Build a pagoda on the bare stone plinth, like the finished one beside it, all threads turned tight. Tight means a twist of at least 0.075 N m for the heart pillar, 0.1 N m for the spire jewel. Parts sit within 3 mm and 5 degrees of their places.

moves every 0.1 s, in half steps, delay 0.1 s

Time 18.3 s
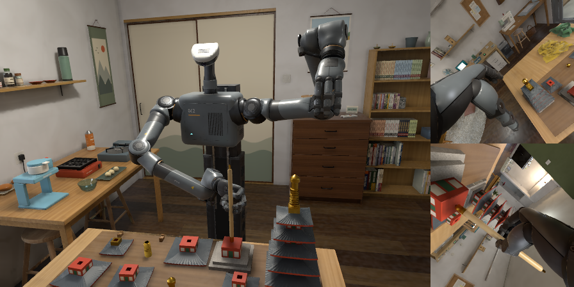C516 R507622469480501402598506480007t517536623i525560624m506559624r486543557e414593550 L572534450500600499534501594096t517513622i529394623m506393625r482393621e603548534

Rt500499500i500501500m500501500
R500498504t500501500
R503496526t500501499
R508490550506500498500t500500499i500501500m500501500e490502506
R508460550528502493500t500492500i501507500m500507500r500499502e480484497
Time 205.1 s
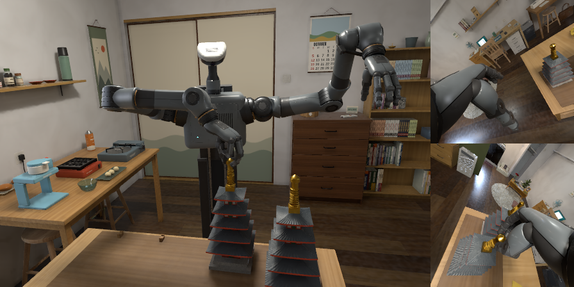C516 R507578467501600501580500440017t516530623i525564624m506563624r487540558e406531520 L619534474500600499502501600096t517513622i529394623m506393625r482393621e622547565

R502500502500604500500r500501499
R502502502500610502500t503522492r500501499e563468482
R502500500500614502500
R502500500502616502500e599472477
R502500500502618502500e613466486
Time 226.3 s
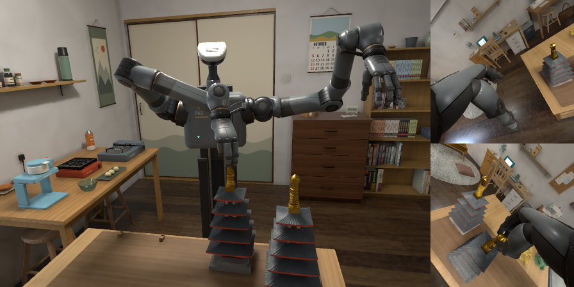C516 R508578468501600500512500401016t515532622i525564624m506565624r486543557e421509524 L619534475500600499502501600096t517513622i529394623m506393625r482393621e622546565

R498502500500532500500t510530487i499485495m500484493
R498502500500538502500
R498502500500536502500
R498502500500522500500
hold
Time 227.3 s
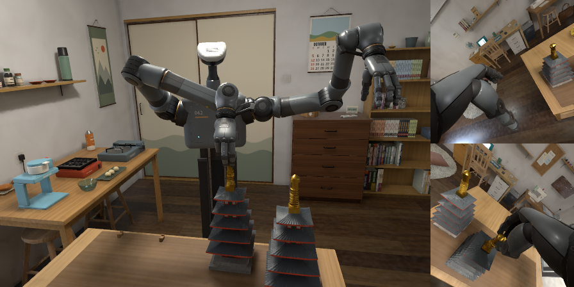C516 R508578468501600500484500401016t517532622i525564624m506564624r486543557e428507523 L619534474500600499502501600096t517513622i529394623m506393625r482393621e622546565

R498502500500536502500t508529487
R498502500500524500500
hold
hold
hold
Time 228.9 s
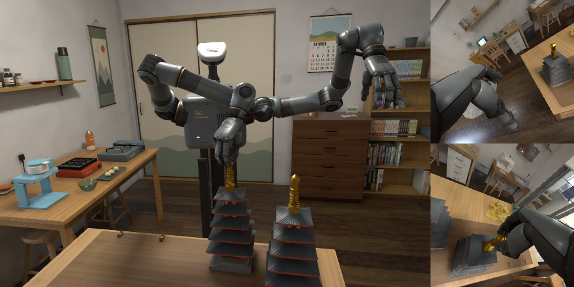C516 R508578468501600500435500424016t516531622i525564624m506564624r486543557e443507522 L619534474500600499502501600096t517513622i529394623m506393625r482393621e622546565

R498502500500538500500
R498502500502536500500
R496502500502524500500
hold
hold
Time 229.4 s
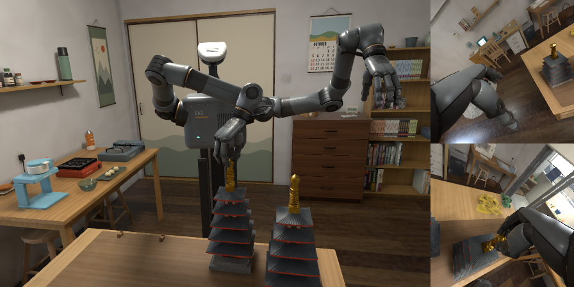C516 R508578467501600501417501444016t516531622i525564624m506564624r486543557e450508521 L619534474500600499502501600096t517513622i529394623m506393625r482393621e622546565

R496502500500530500500
R496502500500554500500e548508502
R498504500500540500500
R502504504500516500500t511528488i499487495m500486494
R500502506t508527489
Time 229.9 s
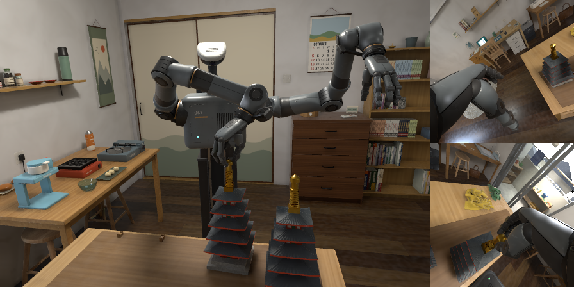C516 R507578467501600500406500467016t517532622i525563624m506565624r486543557e456509521 L619534474500600499502501600096t517513622i529394623m506393625r482393621e622546565

Rm500485494
R502502506t507529488i499487495 L500498504
R502502504502498500500t507529487m500484493
R502502504502482500500
R500500504500466498500t505522491i499490496m500488495 L498500500
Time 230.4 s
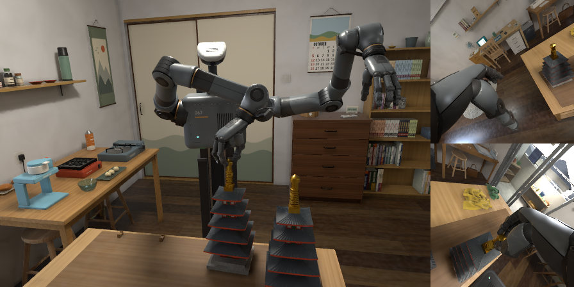C516 R507578467500600500405500468016t519532623i525563624m506565624r486543557e456509521 L619534474500600499502501600096t517513622i529394623m506393625r482393621e622547565

R500500506500462498500t501508498i500496499m500496499e472482507
R502500506500468500500t498499500i500499500m500501500 L498498502
R502500504500480500500t497498500i500500499m500502500
R502500504502486500500t497498500i500500499m500502500
R502500504502472498500t498498500i500500499m500502500
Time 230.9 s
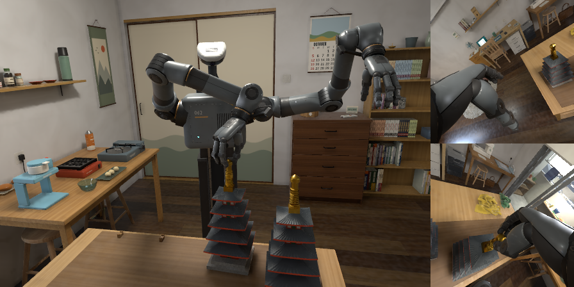C516 R507578467500600500417500444020t520530623i525566624m506567624r486543557e450506522 L619534474500600499502501600096t517513622i529394623m506393625r482393621e622546565

R502500504500452498500t499493500i500504500m500505500r500499501
R502498504500426498500i500505501m500506500r500499505
R500498502500404500500t499495501i500505501r500499505e412494509
R498500502500394500500i500502501m500501500r500499505
R498500502500392498500t499499501i500499500m500498500r500499505e398514510
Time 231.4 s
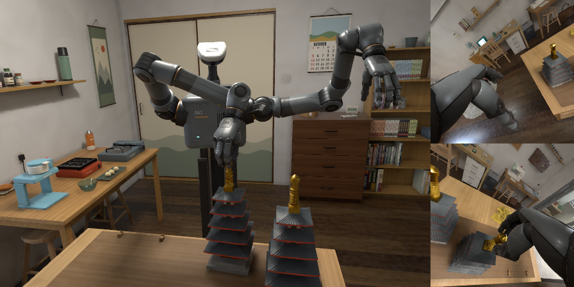C516 R508578468500600501457501410033t518523623i526572625m506573624r487542561e437505523 L619534474500600499502501600096t517513622i529394623m506393625r482393621e622547565

R500500502500392498500m500498500r500499504
R500498500500392498500i500499500r500499503
R500498500500398498500e434532508
R498498498500406498500t500502500
R500498498500416498500t500506500i499495500m500494500
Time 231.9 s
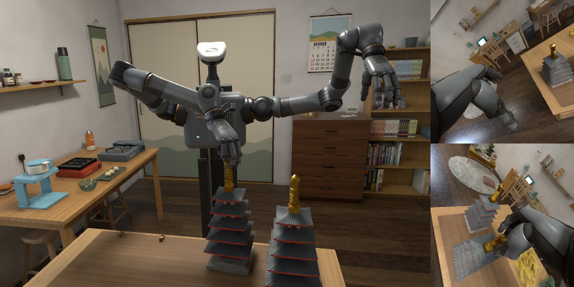C516 R507579468500600501551501414033t517522624i526571625m506571624r487540566e413511526 L619534474500600499502501600096t517513622i529394623m506393625r482393621e622547565

R500498498500430498500m500490500
R500498498500450498500t500505500i499494500m500495500
R498498500500474500500t500505500i499494500m500498500
R498498500500490500500t500502499i500499499
Rt501516495i500494498m500491497r500500499
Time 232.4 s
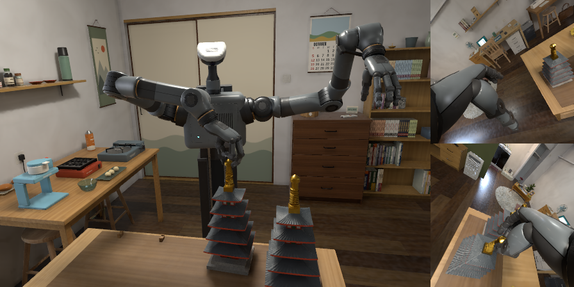C516 R507578468500600501589500454021t517528624i525564625m506565625r487540566e409519523 L619534474500600499502501600096t517513622i529394623m506393625r482393621e622547565

Rt502528489i499488495m500484493r500500497
Rt503534485i499485495m500481491
Rt503534484i499488495m500481490r500500497
Rt503534484i499488495m500479490r500500497
Rt503533485i499489496m500480491r500500497
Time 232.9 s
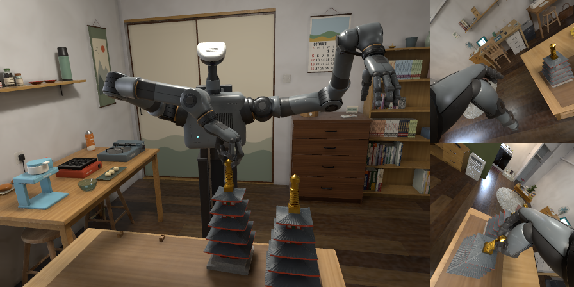C516 R507579468501600501589500455014t518531623i525559623m506565625r487540563e408520523 L619534474500600499502501600096t517513622i529394623m506393625r482393621e622546565

Rt503531486i499490496m500481491r500500497
Rt502528488i499491497m500483492r500500497
Rt502525490i499493498m500485494
Rt501523491i500494498m500486494r500501498
R500500498500516500500t501521492i500495498
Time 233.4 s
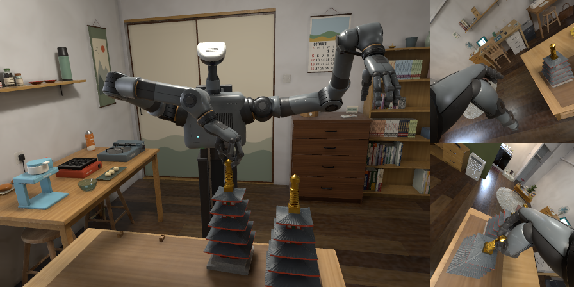C516 R507578468501600501589500455014t518531623i525559623m506565625r487540559e408520523 L619534474500600499502501600096t517513622i529394623m506393625r482393621e622546565

R500502496500540500500t501520493r500501499e510466514
R498502494500556502500t501519494i500496499r500501499
R500504496500562502500t503521493m500485494r500501499
R498504496500548500500t504522492i500496499m500483493r500501499
Rt505523492
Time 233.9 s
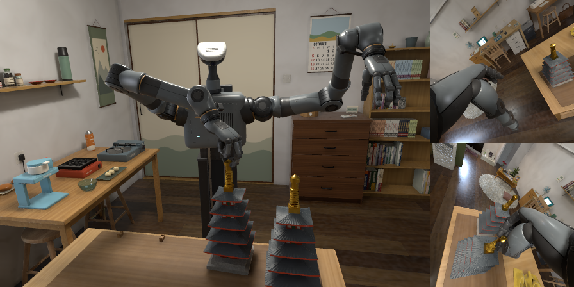C516 R508578468500600501568500427014t514531623i524557623m506566625r487542557e411513526 L619534475500600499502501600096t517513622i529394623m506393625r482393621e622546565

Rm500482492
hold
hold
R494504498502500502500
R492504500502486502500
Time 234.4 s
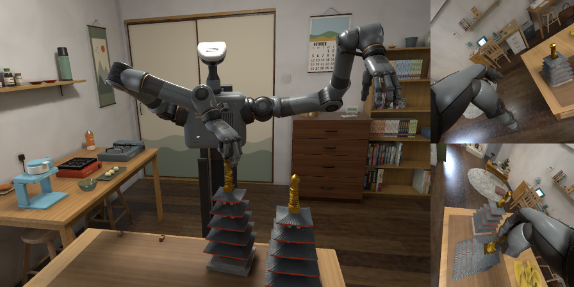C516 R508578467501600500561500421012t517533623i524555622m506566625r486543556e412512526 L619534475500600499502501600096t517513622i529394623m506393625r482393621e622547565

R492504502502472500500t502515496i500499500m500487496
R490504502502468500500t500505499i500499500m500495499
R490504502502472500500t499499500i500501500m500501500
R492504502502482502500t498498500e496506500
R494504500500490502500t498497500i500501500m500501500
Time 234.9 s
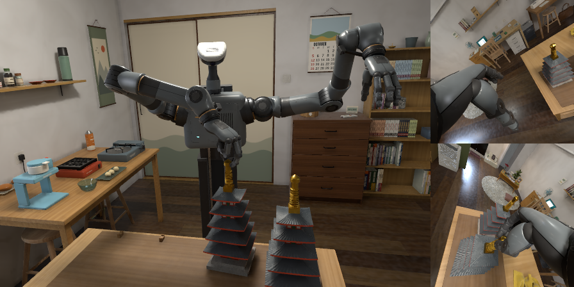C516 R507578468501600501576500435013t519533623i524557623m506567626r486543556e410515525 L619534474500600499502501600096t517513622i529394623m506393625r482393621e622546565

Rt498497500i500501500m500501500
R494500502502498500500m500500499
R494476502t500492500i501509500m500505499r500499503
R496450504t500496500i501506500m500500498r500499505
R503436526t500492500i501512500m500504498r500499505
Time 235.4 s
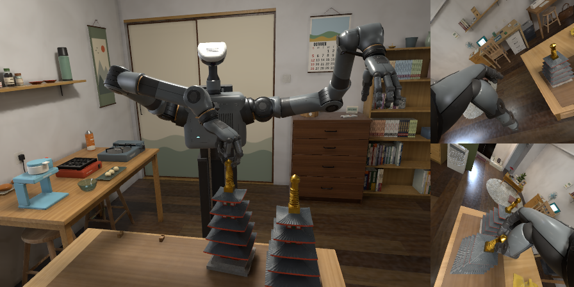C516 R506577468500600502579501439024t516528623i525563624m506573625r487542557e409515526 L619534474500600499502501600096t517513622i529394623m506393625r482393621e622547565

R512444554t500489501i501513501m500509500r500499506e495468526
R519460577t500484501i501516501m500514501r500499505e495466530 L502500504
R523476589t500488500m500508500r500499504e493472528
R521484593m500503500e493476526
R519486589502500500500r500500501e495476524
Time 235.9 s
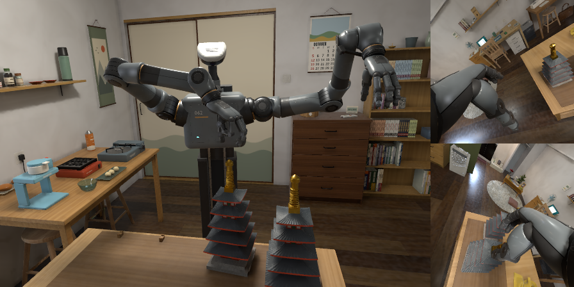C516 R510564483500600502579501439057t516511624i527583625m506585625r487540566e408507532 L619534475500600499502501600096t517513622i529394623m506393625r482393621e622547565

R513488573e499482520
R510492552e500486514
R505496528 L500498498
R502498508
hold
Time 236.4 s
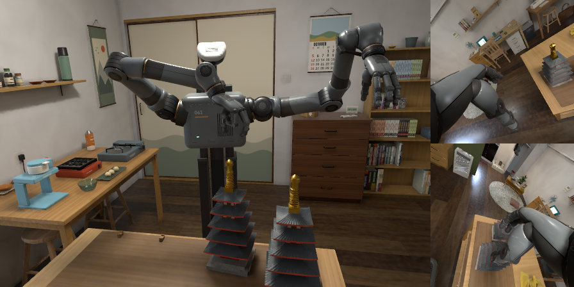C516 R514561499500600502579501438060t516509623i527585625m506585625r487540566e407503537 L619534475500600499502501600096t517513622i529394623m506393625r482393621e622546565

hold
R500500500
L500500502
hold
hold
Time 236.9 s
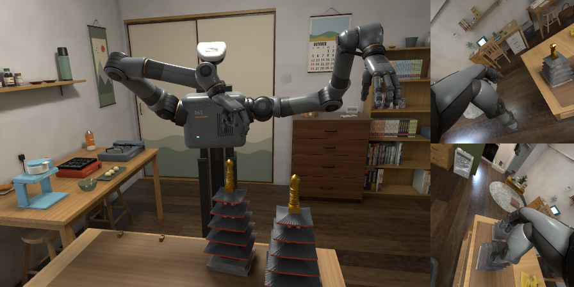C516 R514561500500600502579501439060t516509623i527585625m506585625r487540566e407503537 L619534474500600499502501600096t517513622i529394623m506393625r482393621e622546565

hold
hold
hold
hold
hold
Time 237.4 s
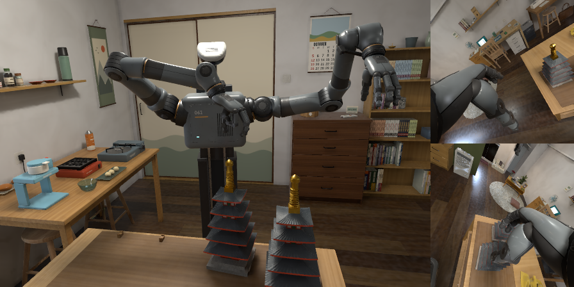C516 R514561500500600502579501439060t516509623i527585625m506585625r487540566e407503537 L619534474500600499502501600096t517513622i529394623m506393625r482393621e622546565

hold
hold
hold
hold
hold
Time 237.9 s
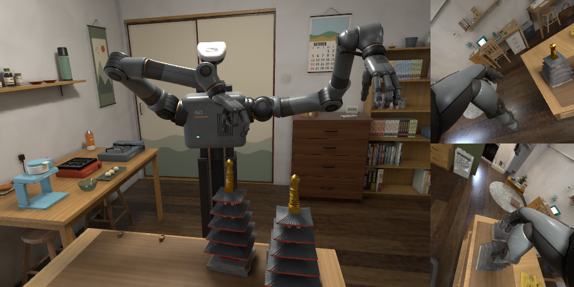C516 R514561500500600502579501439060t516509623i527585625m506585625r487540566e407503537 L619534474500600499502501600096t517513622i529394623m506393625r482393621e622546565

done
